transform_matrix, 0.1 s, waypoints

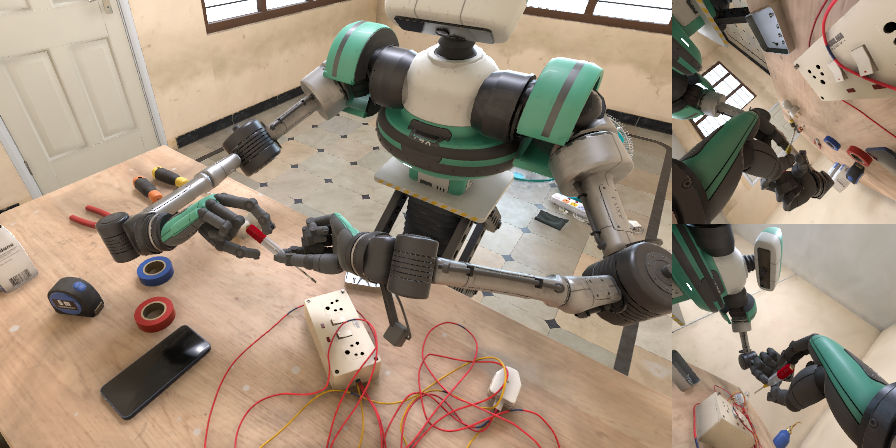R 504 -77 157, -31 88 -37, -47 20 86, 34, tips 15 22 124, 24 71 125, 6 72 126, -10 40 66, -21 38 60. L 490 -34 140, 48 -86 -19, 84 38 38, 0, tips 16 -36 124, 16 -57 125, 7 -45 63, -10 -43 56, -22 -41 51. Camera 804 295 562, -62 -47 -63, -61 79 1
right matrix: -0.828 -0.469 -0.308 0.504 -0.438 0.199 0.876 -0.077 -0.350 0.860 -0.371 0.157; gripper: 0.034; thumb: 0.015 0.022 0.124; index: 0.024 0.071 0.125; middle: 0.006 0.072 0.126; ring: -0.010 0.040 0.066; little: -0.021 0.038 0.060
left matrix: 0.256 0.841 0.477 0.490 0.347 0.380 -0.857 -0.034 -0.902 0.385 -0.195 0.140; gripper: 0.000; thumb: 0.016 -0.036 0.124; index: 0.016 -0.057 0.125; middle: 0.007 -0.045 0.063; ring: -0.010 -0.043 0.056; little: -0.022 -0.041 0.051

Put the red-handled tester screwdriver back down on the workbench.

right matrix: -0.828 -0.465 -0.313 0.510 -0.445 0.206 0.871 -0.104 -0.341 0.861 -0.377 0.173; gripper: 0.035; thumb: 0.015 0.023 0.124; index: 0.023 0.073 0.125; ring: -0.010 0.040 0.065; little: -0.021 0.039 0.060
left matrix: 0.256 0.841 0.477 0.490 0.347 0.380 -0.857 -0.035 -0.902 0.385 -0.195 0.140; thumb: 0.017 -0.046 0.121; index: 0.018 -0.046 0.121; middle: 0.006 -0.045 0.064
